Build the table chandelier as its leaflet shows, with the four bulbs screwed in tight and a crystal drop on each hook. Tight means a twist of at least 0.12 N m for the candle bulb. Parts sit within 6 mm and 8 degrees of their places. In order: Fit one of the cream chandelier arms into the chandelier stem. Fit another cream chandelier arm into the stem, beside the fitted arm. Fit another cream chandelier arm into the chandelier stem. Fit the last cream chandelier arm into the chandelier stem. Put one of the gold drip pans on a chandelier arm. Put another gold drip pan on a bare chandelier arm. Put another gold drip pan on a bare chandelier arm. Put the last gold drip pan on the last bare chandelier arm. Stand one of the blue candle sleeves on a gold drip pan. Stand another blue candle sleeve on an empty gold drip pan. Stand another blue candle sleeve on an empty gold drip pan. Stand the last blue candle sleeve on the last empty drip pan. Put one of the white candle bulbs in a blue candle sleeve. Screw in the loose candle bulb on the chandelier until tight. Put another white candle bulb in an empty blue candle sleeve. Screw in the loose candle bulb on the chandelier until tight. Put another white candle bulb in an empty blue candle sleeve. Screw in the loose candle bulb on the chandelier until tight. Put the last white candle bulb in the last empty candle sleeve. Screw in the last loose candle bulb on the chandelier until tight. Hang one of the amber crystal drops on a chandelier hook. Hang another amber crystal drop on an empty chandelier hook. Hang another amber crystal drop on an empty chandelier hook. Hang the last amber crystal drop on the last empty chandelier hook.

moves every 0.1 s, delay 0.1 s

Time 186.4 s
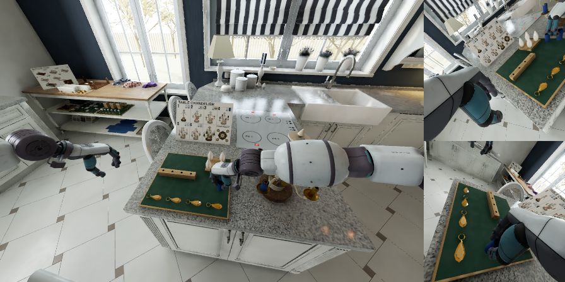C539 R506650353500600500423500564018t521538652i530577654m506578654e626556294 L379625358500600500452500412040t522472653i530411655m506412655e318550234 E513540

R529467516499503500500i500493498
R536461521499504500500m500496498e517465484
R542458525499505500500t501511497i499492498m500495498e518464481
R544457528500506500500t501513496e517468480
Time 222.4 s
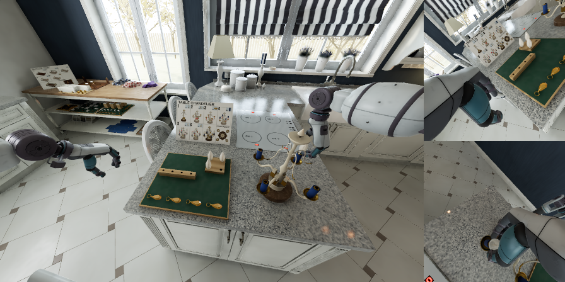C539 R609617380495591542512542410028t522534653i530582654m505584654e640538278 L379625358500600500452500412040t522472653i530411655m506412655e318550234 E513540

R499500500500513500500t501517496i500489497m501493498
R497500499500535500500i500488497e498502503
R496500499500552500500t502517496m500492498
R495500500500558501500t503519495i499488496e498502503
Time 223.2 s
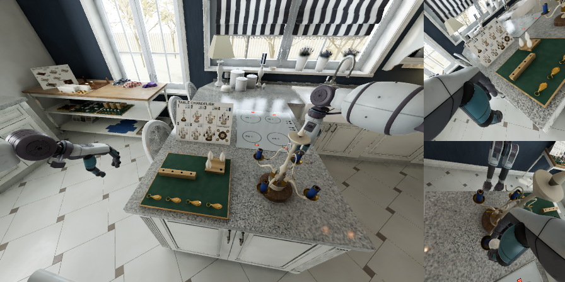C539 R609617379539590518419543460026t521535652i530581654m505583654e639539280 L379625358500600500452500412040t522472653i530411655m506412655e318550234 E513540

R498501504501559501500m501490497e505498494
R499501505501559500500e505495493
R500501505501558500500e506493492
R501500504501556500500e507493490
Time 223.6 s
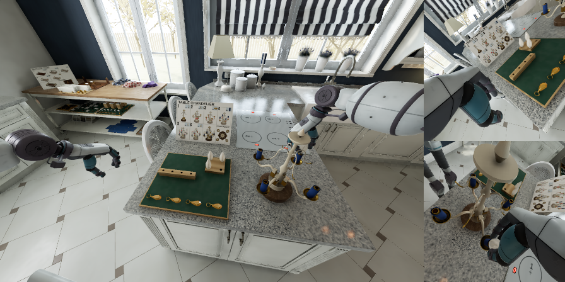C539 R608617379539590483416543533026t521535653i531581654m506583654e640537277 L379624358500600500452500412040t522472653i530411655m506412655e318549234 E513540

R502500503501555500500e506492490
R503500503501554500500
R503501503502554499500e505490491
R504502503501553499500
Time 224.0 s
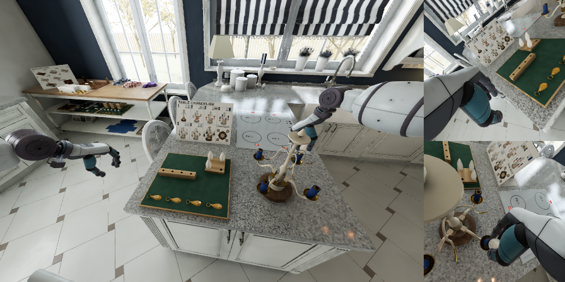C539 R608618380517590461462543582026t521535653i531581654m506583654e642534274 L379625358500600500452500412040t522472653i530411655m506412655e318550234 E513540

R503500502501552499500e503488493
R504500501501551500500
R504500501501551499500e501489496
R504501500500552499500e500490498
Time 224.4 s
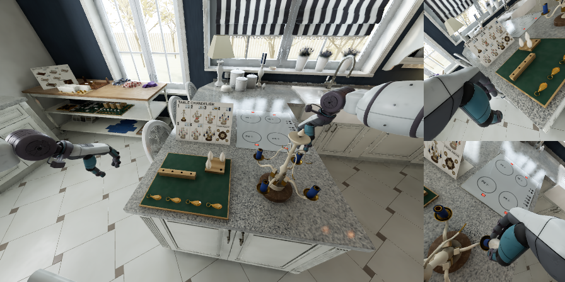C539 R608618380484590461534543584026t521536653i531581654m506583655e643530272 L379625358500600500452500412040t522472653i530411655m506412655e318549234 E513540

R503501499500553499500e498489500
R503501498500554499500
R503500498500555499500e497493502
R503501497500556499500e496493505
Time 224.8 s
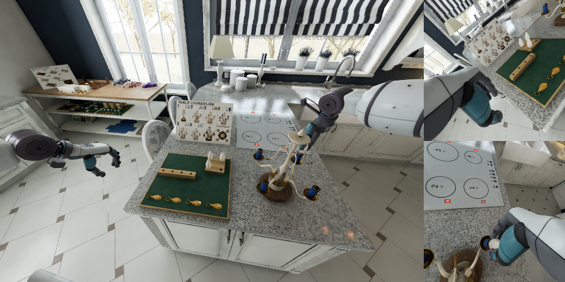C539 R609618381463590479579543544026t521536653i531581654m506583655e642527272 L379625358500600500452500412040t522472653i530411655m506412655e318550234 E513540

R502501496500558499500
R501501495499559499500e493495508
R500501495499559500500e492496510
R499501495499559500500e491496511
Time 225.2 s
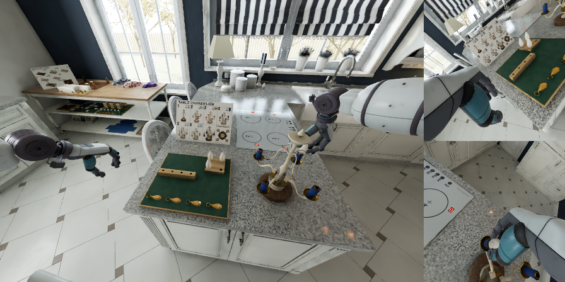C539 R609618381461590518583543464026t522536653i531581654m506583654e640525275 L379625358500600500452500412040t522472653i530411655m506412655e318550234 E513540

R498502495499559500500e492500512
R497500496499552500500e493500510
R498501498499532500500t504523492
hold
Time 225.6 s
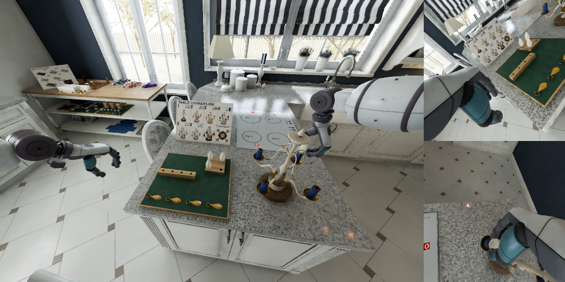C539 R610618380478590536549543424026t522535653i531581654m506583654e638525278 L379625358500600500452500412040t522472653i530411655m506412655e318550234 E513540

hold
hold
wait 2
R499501500
hold
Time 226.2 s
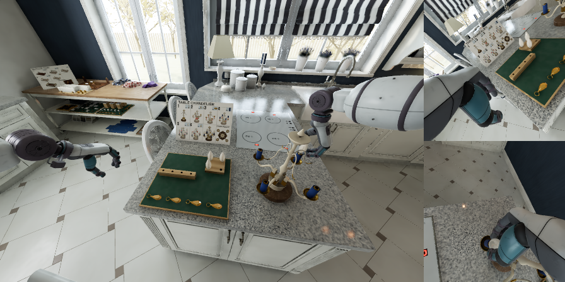C539 R610618380478591536548542423026t523535652i531581654m506583654e638525278 L379625358500600500452500412040t522472653i530411655m506412655e318550234 E513540

hold
Rt502515496i499490497m500494498
Rt500504499i500498499m500499499
Rt500499500i500501500m500501500
hold
Ri500501500m500501500
Rt500500499i500501500m500501500
Rt500497500i500504500m500504500
Rt499494500i499507500m500506500
Rt499493501i499507500m500504500
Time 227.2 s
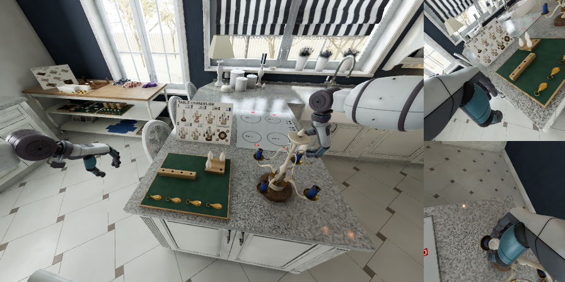C539 R609618380478591536548542423034t523531652i531585654m506586654e638525278 L379625358500600500452500412040t522472653i530411655m506412655e318550234 E513540

Rt499496501i499503500
R500499501500493500500
R501500502500472500500
R502500504500452500500e505499493
